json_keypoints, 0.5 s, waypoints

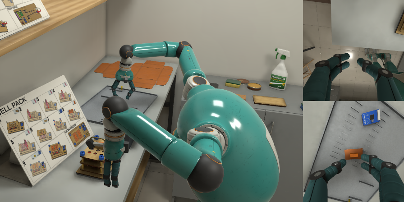R 439 -424 82, 6 2 -100, 96 26 6, 35, tips 0 -26 145, 12 25 146, -12 26 146. L 360 392 171, 0 0 -100, -8 -100 0, 17, tips 0 18 145, 12 -17 146, -12 -17 147. Base. Camera 229 1321 858, 3 -91 -41, -100 -6 6
{"right": {"points": [431.9, -426.4, 201.4, 413.0, -431.0, 79.9, 465.6, -416.8, 83.5], "thumb": [0.0, -26.1, 145.1], "index": [11.5, 25.5, 146.4], "middle": [-11.5, 25.7, 146.1]}, "left": {"points": [360.1, 392.7, 291.2, 358.9, 373.6, 171.2, 361.9, 410.9, 171.1], "thumb": [0.0, 17.5, 145.0], "index": [11.5, -17.1, 146.2], "middle": [-11.5, -16.8, 146.6]}, "base": [0.0, 0.0, 0.000]}

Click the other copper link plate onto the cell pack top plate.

{"right": {"points": [436.4, -425.1, 147.9, 417.3, -430.1, 26.4, 469.9, -415.4, 29.9], "thumb": [0.0, -25.4, 145.0], "index": [11.5, 25.9, 147.0], "middle": [-11.5, 25.6, 146.1]}, "left": {"points": [360.3, 392.9, 291.0, 359.0, 373.7, 171.1, 362.1, 411.2, 170.9], "thumb": [0.0, 17.6, 145.0], "index": [11.5, -16.7, 146.4], "middle": [-11.5, -16.1, 146.6]}}
